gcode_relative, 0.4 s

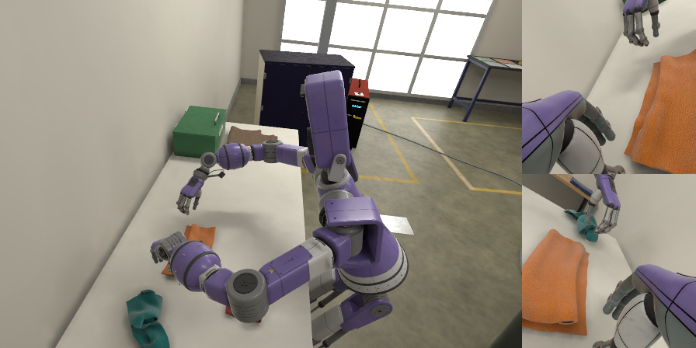R 594 -207 78, 9 15 -98, 44 88 18, 37, tips 15 21 125, 21 72 125, 4 73 125, -12 73 122. L 603 105 91, 4 -4 -100, -62 78 -6, 35, tips 15 -23 124, 21 -71 125, 4 -74 125, -13 -73 122. Base. Camera 318 872 991, -1 -84 -54, -99 -5 9

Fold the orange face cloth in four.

T1 G91 G1 X0.3 Y21.3 Z-9.1 A-3.7 B2.1 C6.8 S35.9
T1 M100 (thumb) -0.4 -7.5 1.1
T1 M100 (index) 0.0 4.6 0.5
T1 M100 (middle) 0.0 1.2 1.5
T2 G91 G1 X7.4 Y-19.8 Z-13.5 A0.9 B0.9 C-13.8 S34.5
T2 M100 (thumb) 0.1 -2.1 -0.2
T2 M100 (index) 0.0 0.1 -0.3
T2 M100 (middle) 0.0 1.4 -0.2
